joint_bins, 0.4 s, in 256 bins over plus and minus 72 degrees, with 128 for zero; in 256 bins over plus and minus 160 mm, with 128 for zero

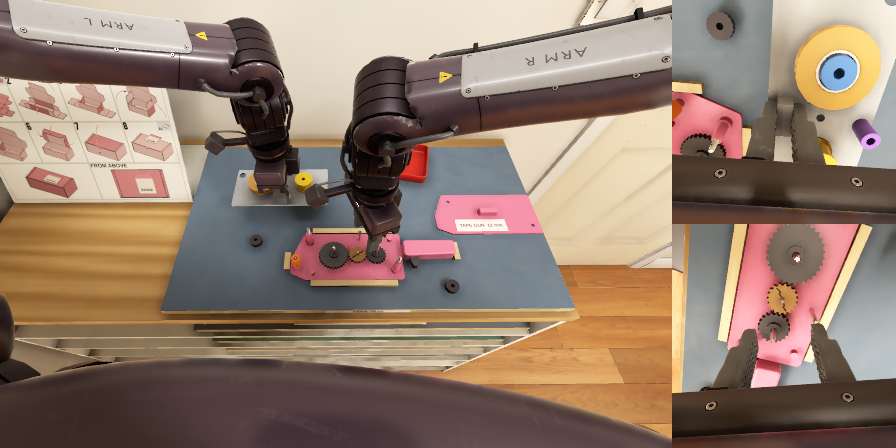R joints 112 14 -113 107 -67 14 -116, 414 -17 107, 1 -1 -100, 89 46 0, 45. L joints 113 32 -122 100 -67 16 72, 492 156 96, 0 -1 -100, 99 11 -1, 12. Torso joints 749. Base. Camera 126 9 586, 53 5 -85, 10 -99 0

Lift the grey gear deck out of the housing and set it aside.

127 125 129 128 128 128 130 105 118 127 123 121 136 122 123 0 128 128 128 128
